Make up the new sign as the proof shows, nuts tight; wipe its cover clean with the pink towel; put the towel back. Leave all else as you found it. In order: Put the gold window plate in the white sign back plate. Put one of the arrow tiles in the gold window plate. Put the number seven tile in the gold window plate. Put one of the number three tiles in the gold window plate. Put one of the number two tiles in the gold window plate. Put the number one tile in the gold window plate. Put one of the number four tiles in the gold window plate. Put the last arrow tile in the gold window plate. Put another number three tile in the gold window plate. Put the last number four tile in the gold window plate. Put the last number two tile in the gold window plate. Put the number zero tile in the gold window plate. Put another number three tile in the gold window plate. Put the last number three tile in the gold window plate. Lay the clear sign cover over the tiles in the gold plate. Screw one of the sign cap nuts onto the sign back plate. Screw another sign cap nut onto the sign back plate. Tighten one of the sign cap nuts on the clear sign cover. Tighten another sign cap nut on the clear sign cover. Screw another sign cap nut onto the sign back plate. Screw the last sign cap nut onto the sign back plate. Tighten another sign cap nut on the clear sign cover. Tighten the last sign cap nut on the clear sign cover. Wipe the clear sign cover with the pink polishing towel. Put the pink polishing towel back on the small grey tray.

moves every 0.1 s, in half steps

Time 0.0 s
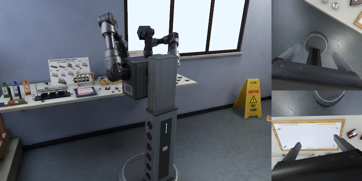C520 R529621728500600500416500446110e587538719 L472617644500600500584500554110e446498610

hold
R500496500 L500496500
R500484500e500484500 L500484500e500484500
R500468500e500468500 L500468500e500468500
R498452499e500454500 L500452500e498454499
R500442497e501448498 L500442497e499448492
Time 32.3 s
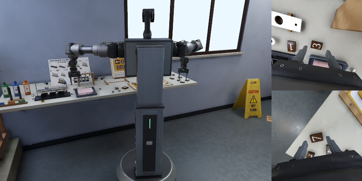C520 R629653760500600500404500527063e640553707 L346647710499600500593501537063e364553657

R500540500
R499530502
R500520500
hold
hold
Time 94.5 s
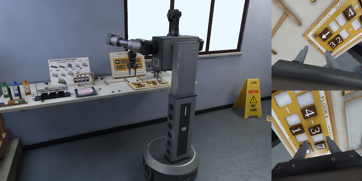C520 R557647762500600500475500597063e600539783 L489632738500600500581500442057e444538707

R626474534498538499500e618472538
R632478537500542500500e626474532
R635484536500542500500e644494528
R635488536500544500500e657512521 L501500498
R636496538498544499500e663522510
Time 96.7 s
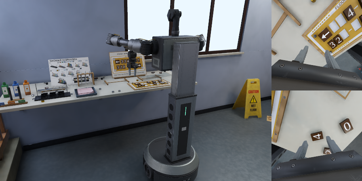C520 R622648780500600500545500589063e674547786 L489632738500600500581500442057e444538707

hold
hold
R501504498
R503512500500498500500
R504526501 L500500500
R504536501498496499500
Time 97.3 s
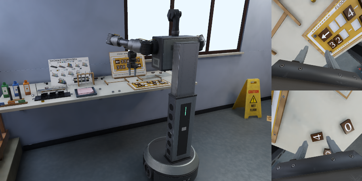C520 R622649780500600500545500590063e674548786 L489632738500600500581500442057e444538707

R503540500
R500538500500498500500
R500530500
R500520500
R500508500
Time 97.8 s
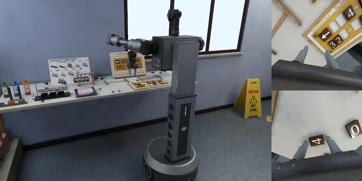C520 R623658780500600499543500590063e672554787 L489632738500600500581500442057e444538707

hold
hold
R500500500500500500474
hold
hold
hold
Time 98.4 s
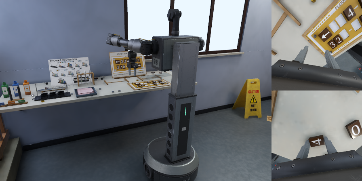C520 R623658780500600500543500590047e672554787 L489632738500600500581500442057e444538707

hold
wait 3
R501492498
R500482500
R496466499500504500500
R490456497500512500500
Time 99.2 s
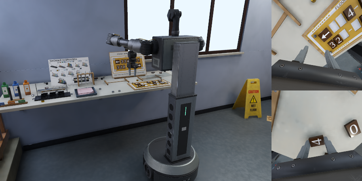C520 R623655780500600500544500590047e673552787 L489632738500600500581500442057e444538707

R471450492500528500500
R452452487500548500500
R425462481500574497500e422474524 Le500498500
R409474476500592497500e399484527
R396484473498604499500e386490524
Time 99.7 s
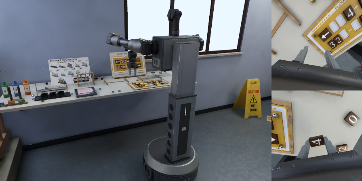C520 R612646778500600500573500568047e660546790 L489632738500600500581500442057e444538707

R393488471500608500500
R394492472500608500500
R393494471500610500500
R394498472500608500500
R393502471500610500500e388514492 Le498500499
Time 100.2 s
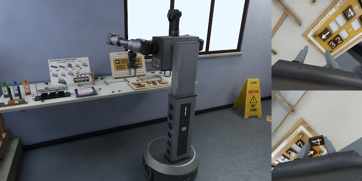C520 R585644770500600500598499479047e634548793 L489632738500600500581500441057e444538707

R393506471500610500500
R396508473500608500500
R408516475500596500500e407516479
R421524477500582500500e411508477
R444532483502560501500
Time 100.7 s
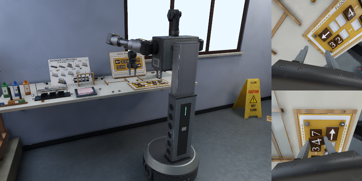C520 R562647764501600499551499414047e610551788 L489632738500600500581500442057e444538707

R465532490502538501500
R485530496502518501500
R496522499500506500500
hold
hold
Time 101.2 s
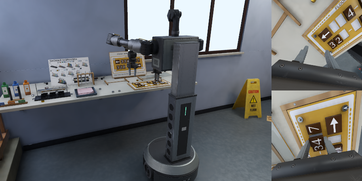C520 R557653763500600500535500406047e605556786 L489632738500600500581500441057e444538707

hold
hold
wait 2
R503500500
hold
hold
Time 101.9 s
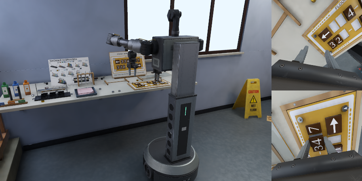C520 R557653763500600500536500407047e605556786 L489632738500600500581500442057e444538707

hold
R500502500
R502504501
R500508503
R500512503
R502516501
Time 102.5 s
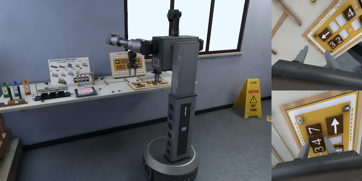C520 R557655763500600500535500407047e605557786 L489632738500600500581500442057e444538707

R502516501
R500512500
R500508500500502500500
hold
hold
R501502498500500500510
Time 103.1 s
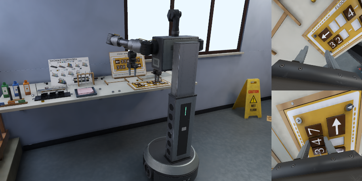C520 R557657763500600500535500406047e605559786 L489632738500600500581500442057e444538707

hold
hold
hold
R500498500
R500492500
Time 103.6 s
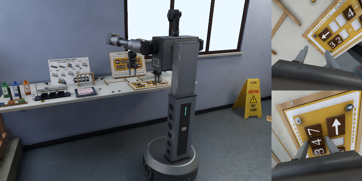C520 R557657763500600500535500406057e605559786 L489632738500600500581500442057e444538707

R502484501
R509470502500502500500
R517458504500506500506
R541452507500516500500
R568452511500526500500e562462522
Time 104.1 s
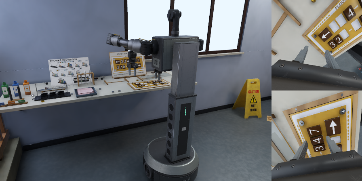C520 R561650764500600500531500405063e609554788 L489632738500600500581500441057e444538707

R600460516500538500500e596464528
R620468519498546499500
R636476522498552499500
R638480523498554499500
R638484523500554500500
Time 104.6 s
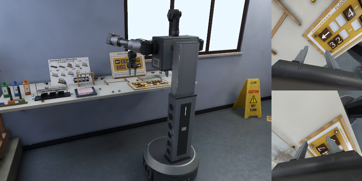C520 R588642768500600500494500400063e637548793 L489632738500600500581500441057e444538707

R638488523500552500500e652490486
R639494522500552500500e652490473
R637498520498552499500e654492462
R639504522498554499500e652502448
R636506522500554500500e649502435
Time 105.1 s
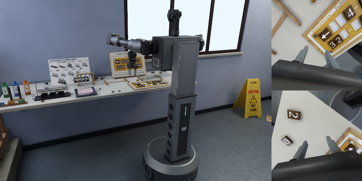C520 R621641774500600500453499412063e674547786 L489632738500600500581500442057e444538707

R629512521501550498500e639510429
R614518517501544498500e612514431
R588524514500534497500e578518447
R561526510500524500500e553512463
R531522507500512500500e525508479
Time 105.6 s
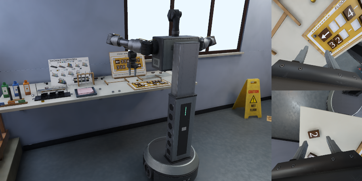C520 R645645778500600500426500432063e699550772 L489632738500600500581500442057e444538707

R513518503e508506493
R502510501e500508500
hold
hold
hold
R500504500
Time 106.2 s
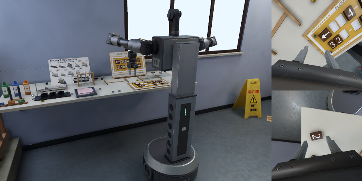C520 R647648778500600500425500434063e700551771 L489632738500600500581500442057e444538707

R500512500
R501526498
R501536498
R502542497
R503538500
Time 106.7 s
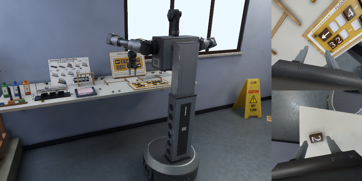C520 R647654778500600500425500434063e699554771 L489632738500600500581500441057e444538707

R501528498
R500518500
hold
R500504500
hold
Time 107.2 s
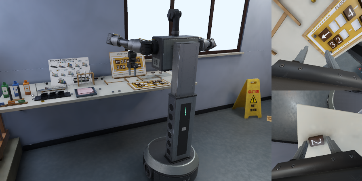C520 R647658778500600500425500434063e699557772 L489632738500600500581500442057e444538707

R500500500500500500474
hold
hold
hold
hold
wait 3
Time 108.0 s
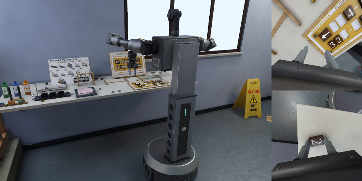C520 R647658778500600500425500434047e698557772 L489632738500600500581500442057e444538707

R501492498
R501482498
R497466498500496500500
R490454497500486500500
R475450493500466500500e484472513
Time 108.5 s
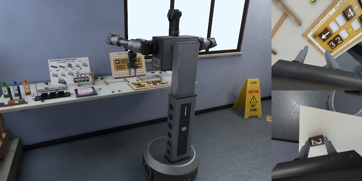C520 R646652777500600500429500430047e699554771 L489632738500600500581500442057e444538707

R458454485500444500500e469470526
R441466478500420500500
R429476474501402498500
R420484472500390500500
R418488471500388500500
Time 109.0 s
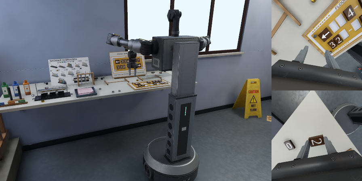C520 R631645772500600500494500400047e687550780 L489632738500600500581500442057e444538707

R418490471500388500500e402494549
R418490468500388500500e394492546
R417490469500386500500e393494540
R418492471500386500500e395498532
R418494471500386500500
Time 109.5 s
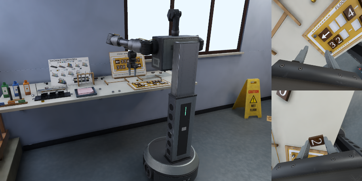C520 R614643766500600500570500428047e663549790 L489632738500600500581500442057e444538708

R418494471500388500500
R418496471499388502500e388484512
R418498471499388502500e385478506
R420500472500388500500e389482501
R420502469500388500500e400502497
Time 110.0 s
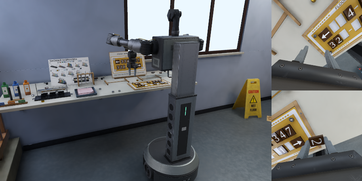C520 R595642759500600500599500513047e636546793 L489632738500600500581500442057e444538707

R420504472499388502500e403506489
R420506472499388502500
R420506472500388503500
R420508469502386501500
R420508469502386501500
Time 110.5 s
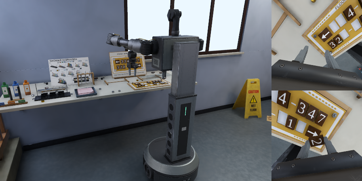C520 R576644752500600500549500587047e614548789 L489632738500600500581500441057e444538707

R421510470500388500500e416498474
R426516474499396502500
R436522477499412502500
R455530482500436500500
R470532489502458501500
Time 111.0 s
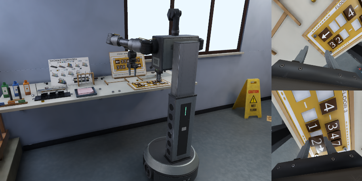C520 R559648746501600500474500597047e597550783 L489633738500600500581500442057e444538708

R485530496502480501500
R496522499
R500512500
hold
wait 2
R503502500500498500500
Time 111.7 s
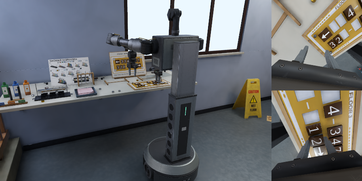C520 R557653745500600500466500594047e595554782 L489632738500600500581500441057e444538708

R503504500
R503508500
R502512501
R503516500
R503516500
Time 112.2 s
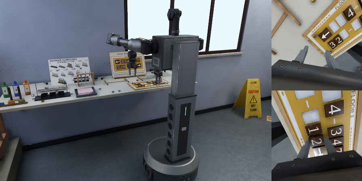C520 R558655745500600500465500594047e595555782 L489632738500600500581500442057e444538708

R500512500
R500508500
hold
hold
R500502500500500500510
